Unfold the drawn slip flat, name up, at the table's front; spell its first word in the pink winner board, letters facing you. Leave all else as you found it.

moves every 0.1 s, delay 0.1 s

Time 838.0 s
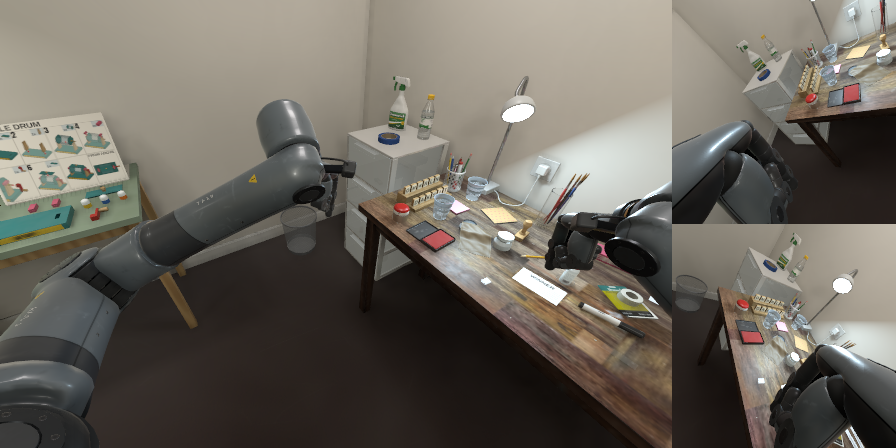C538 R598584330501600500527500596000t526542581i523547624m506544575r487540567e620586237 L496580363501600499474499403000t524456581i524452624m506456575r487460567e414575309 E516538

R502500499i500501500 B500500519
R502500499 B501500506
R502500498i500502501 L502500499 B506500499
Rt500501499 B515500498
Ri500501500 B526500499
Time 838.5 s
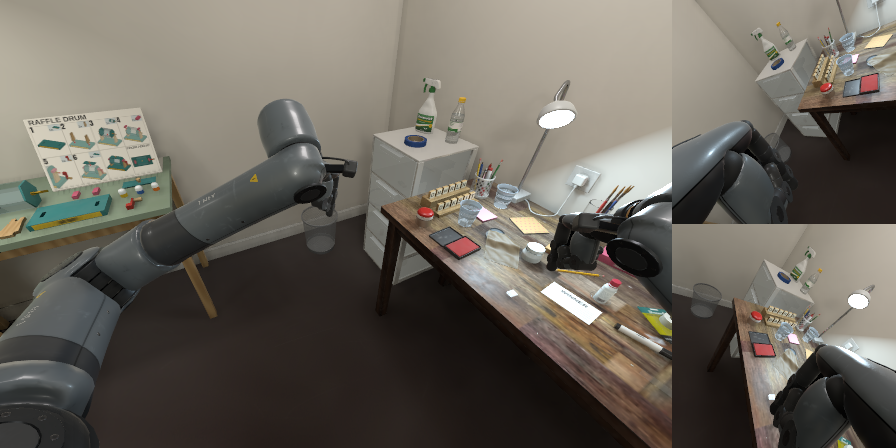C538 R598583330501600500527499596000t525543581i523547624m506544575r487540567e621587238 L496579363501600500474500403000t524456581i524452624m506456575r487460567e415575311 E516538

B535500500
B543500500
Ri500502501 B550500500
B556500500
Ri500501500 B560500500
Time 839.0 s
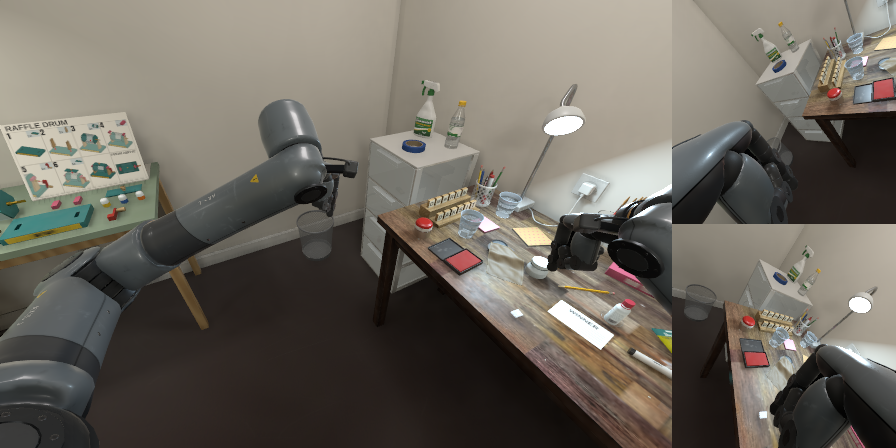C538 R598584329501600500527500596000t525543581i523547624m506544575r487540567e621587240 L496580363501600499474500403000t524456581i524452624m506456575r487460567e416575313 E516538

B563500500
B566500500
Ri500502501 B567500500
B565500500
Ri500501500 B562500500
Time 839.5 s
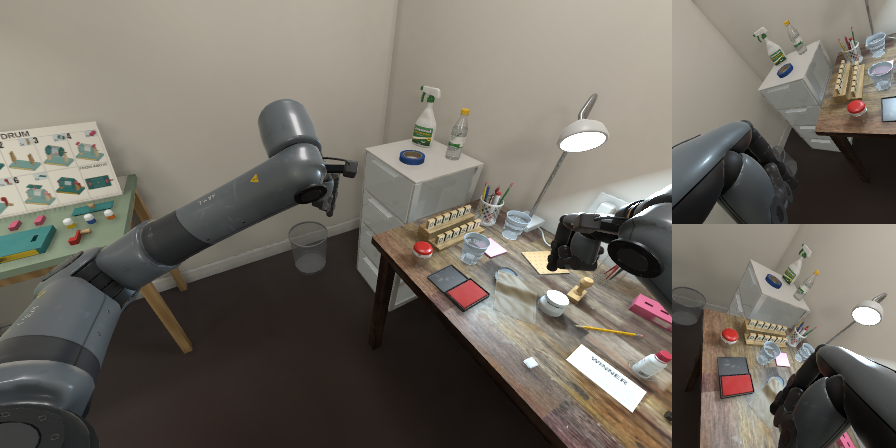C538 R598584329501600500527500596000t525543581i523547624m506544575r487540567e621586239 L496580363500600499474499403000t524456581i524452624m506456575r487460567e416575312 E516538

B559500500
B553500500
Ri500502500 B546500500
B539500500
B531500500
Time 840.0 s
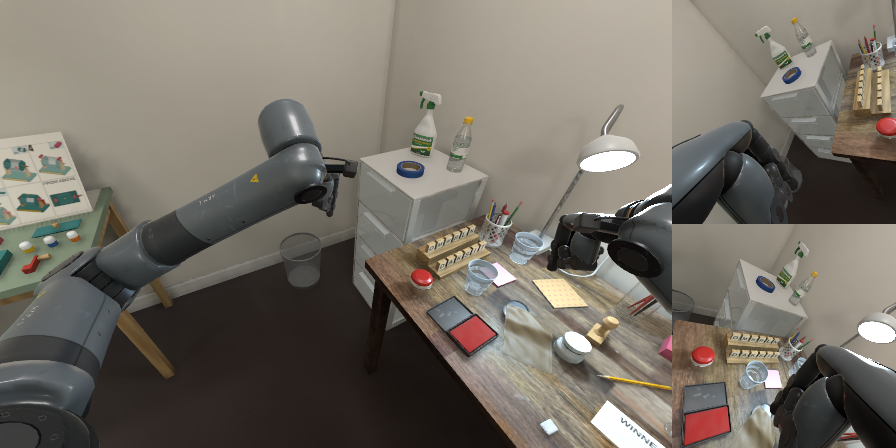C538 R598584329500600500527500596000t525543581i523547624m506544575r487540567e620586238 L496580363500600499474499403000t524456581i524452624m506456575r487460567e415575310 E516538

B522500500
B512500500
B503500498
B499500491
B499500480
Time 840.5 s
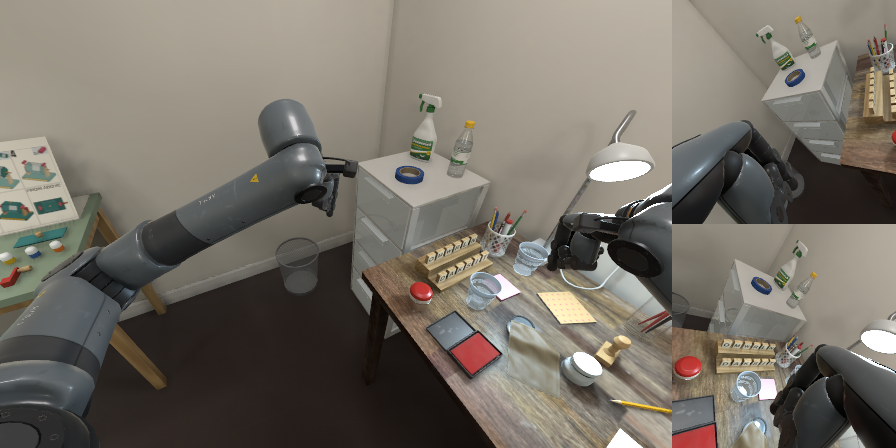C538 R598584329501600500527500596000t525543581i523547624m506544575r487540567e620586236 L496580363501600499474499403000t524456581i524452624m506456575r487460567e415575309 E516538

L501500500 B500500467
R503501501 L503501502 B500500456
B500500447
B500500440
L501499498 B500500434
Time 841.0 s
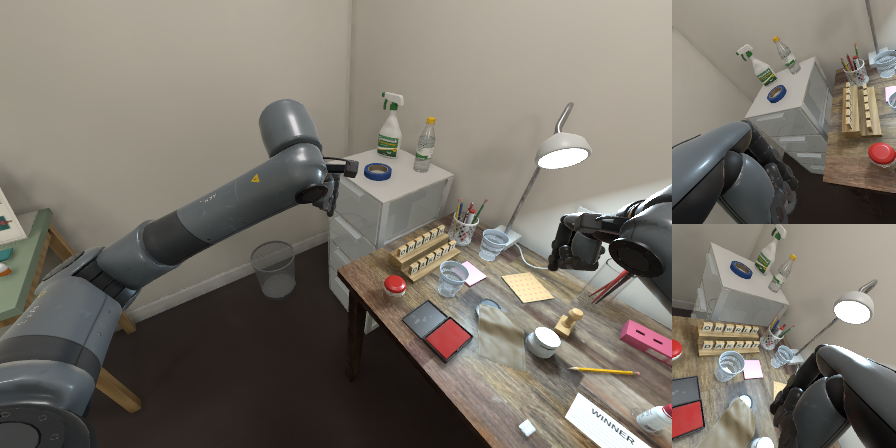C538 R598584329501600500527500596000t525543581i523547624m506544575r487540567e620586236 L496580363501600499474499403000t524456581i524452624m506456575r487460567e415575309 E516538

R500500499 B500500429
B500500425
B500500423
B500500422
R500499498 B500500424
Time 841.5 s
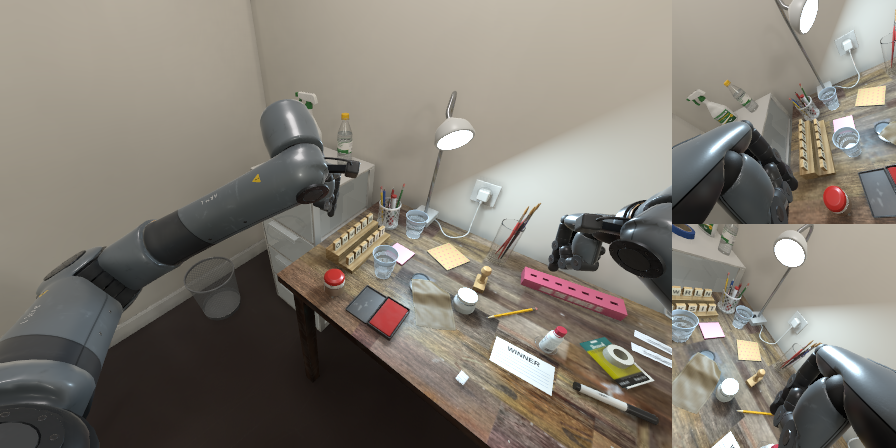C538 R598584329501600500527500596000t525543581i523547624m506544575r487540567e621586232 L497580363500600499474499403000t524456581i524452624m506456575r487460567e418575312 E516538

B500500427
B500500432
B500500438
R499500500 B500500446
B500500455
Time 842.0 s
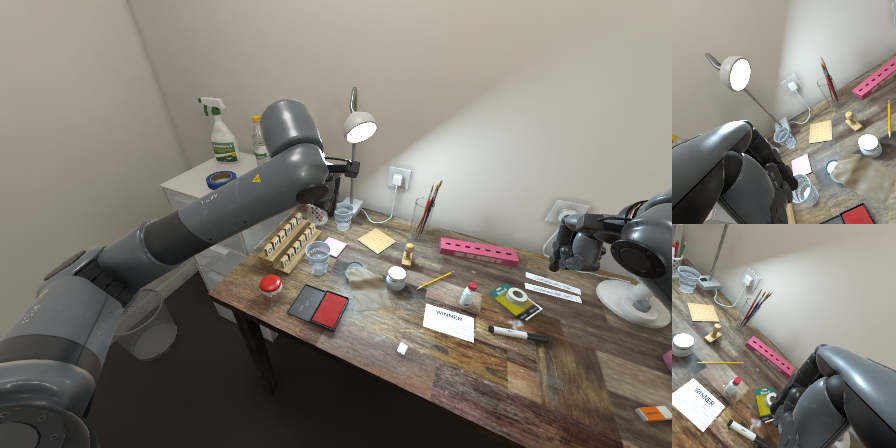C538 R598584329500600500527500596000t525543581i523547624m506544575r487540567e620587234 L497580363500600499474499403000t524456581i524452624m506456575r487460567e417575311 E516538

R499500501 L498499500 B500500465
R498500501 B500500476
L498500500 B500500487
R498499501 L498501500
hold
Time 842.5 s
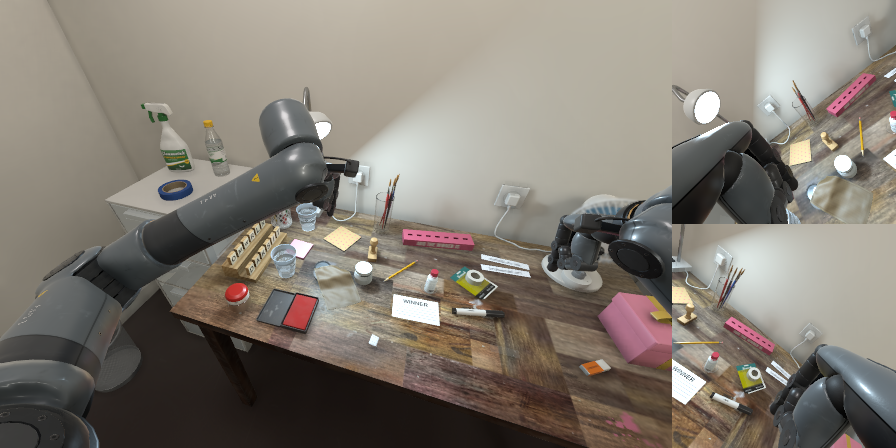C538 R598584329500600500527500596000t525543581i523547624m506544575r487540567e620587236 L496580363500600499474499403000t524456581i524452624m506456575r487460567e415575309 E516538

hold
hold
hold
E499501
E486516
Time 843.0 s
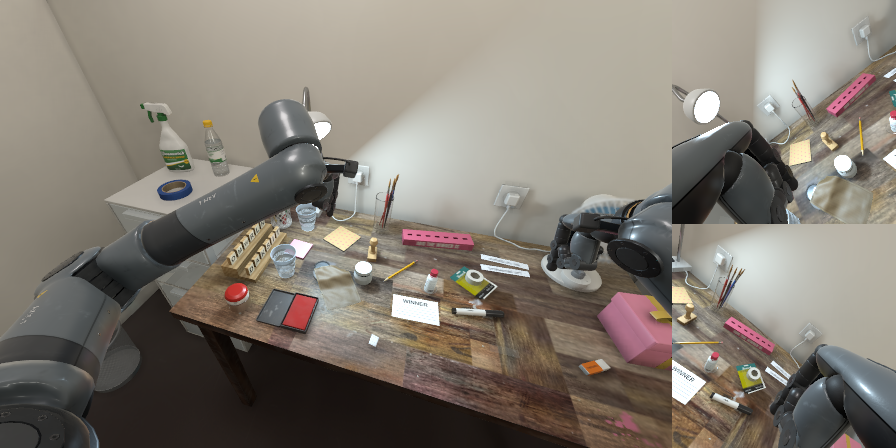C538 R598584329500600500527500596000t525543581i523547624m506544575r487540567e620586237 L496580363500600499474499403000t524456581i524452624m506456575r487460567e415575309 E516538

E463540
E443561
E440564
E456546
hold
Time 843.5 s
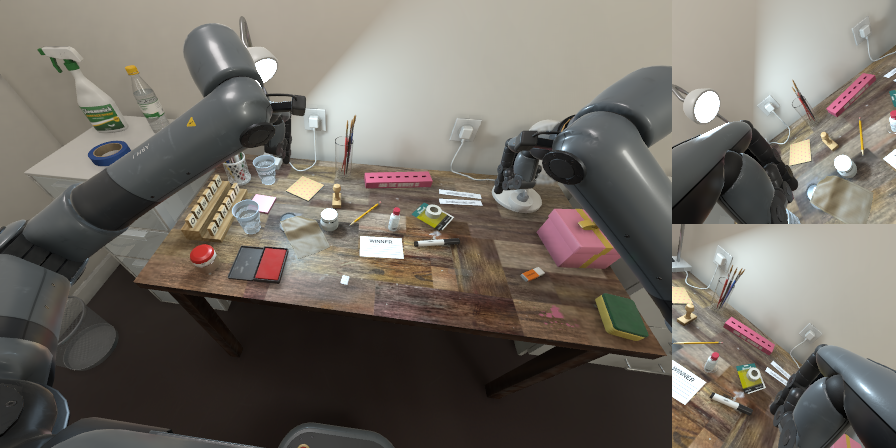C552 R573578351501600500505500600000t525543581i523547624m506544575r487540567e615581266 L466575362501600499496499400000t524456581i524452624m506456575r487460567e399570291 E503552

hold
hold
hold
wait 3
L500501501501500499500
L501506505502498497500
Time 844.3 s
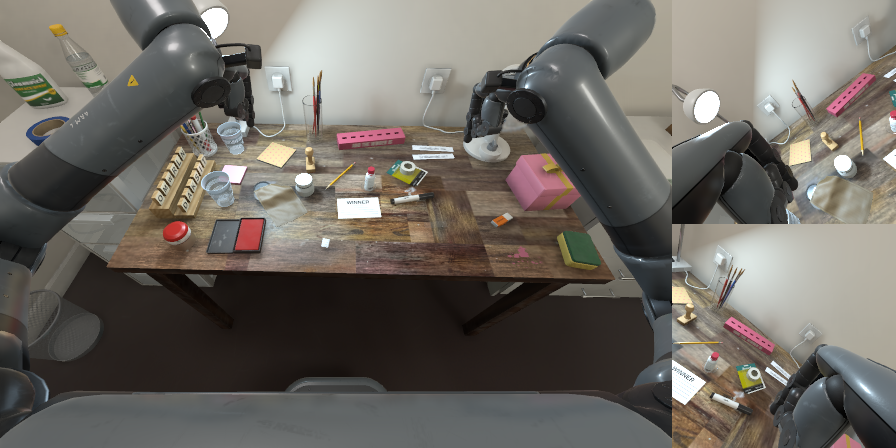C555 R566577356501600500500500600000t525543581i523547624m506544575r487540567e613580273 L459574360501600500502500400000t524456581i524452624m506456575r487460567e395569286 E500555

L502512511505496494500
L502518517508495492500
L502523520511495489500e501526485
L502528520513494487500e503533480
L501531518515493486500
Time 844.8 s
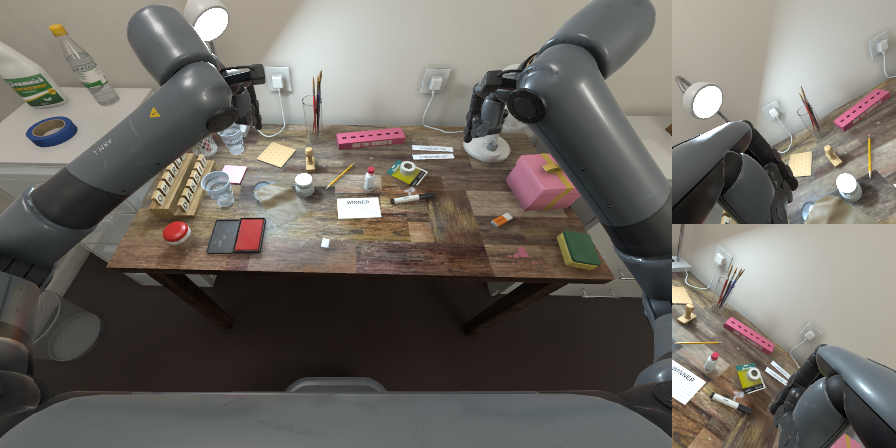C555 R566577356500600500500500600000t525543581i523547624m506544575r487540567e613580273 L460584370517597517512515402000t524456581i524452624m506456575r487460567e396580279 E500555

L501533514517495486500
L502535508518497486500
L503537499518498487500
L506538488517501489500e508534452
L511537478516505490500e508528450
